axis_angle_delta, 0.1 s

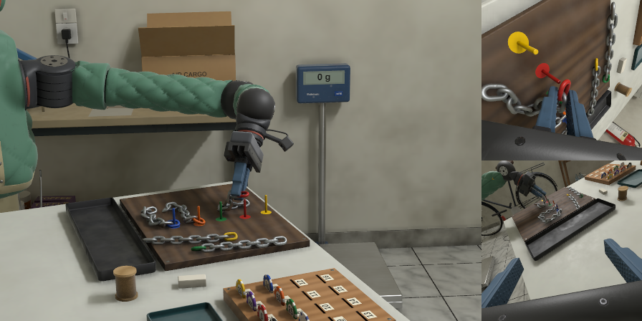R 687 -109 186, 46 80 -39, 85 -53 -7, 110. L 904 423 53, 46 -47 -75, 53 -54 66, 13. Camera 2372 -290 617, -86 42 -29, 45 89 -2

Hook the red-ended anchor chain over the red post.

right position: 0.0 0.0 0.0; rotation: 0.82 -0.57 -0.07 0.1
left position: 0.0 0.0 0.0; rotation: -0.12 0.16 0.98 0.4; gripper: 0.0
